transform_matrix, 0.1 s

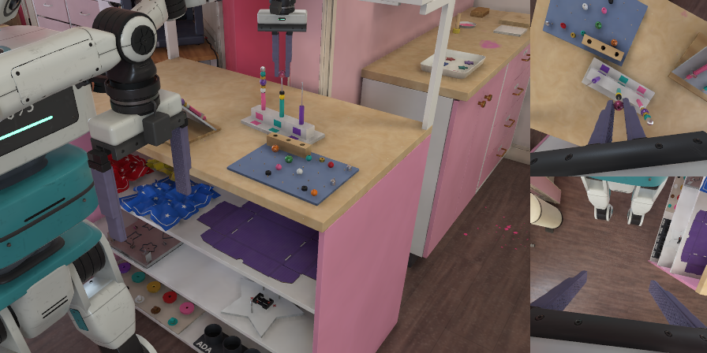R 371 37 235, 0 0 -100, 0 100 0, 128. L 150 767 182, 0 0 -100, -88 -47 0, 19. Base. Camera 853 -380 665, -47 71 -52, 84 55 -1
right matrix: -1.000 0.000 0.000 0.371 0.000 1.000 0.000 0.037 0.000 0.000 -1.000 0.235; gripper: 0.128
left matrix: 0.466 -0.885 -0.002 0.150 -0.885 -0.466 0.003 0.767 -0.004 0.000 -1.000 0.182; gripper: 0.019
base: 0.000 0.000 0.000

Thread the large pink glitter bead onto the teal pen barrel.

left matrix: 0.467 -0.884 -0.001 0.150 -0.884 -0.467 0.004 0.767 -0.003 -0.001 -1.000 0.154; gripper: 0.017
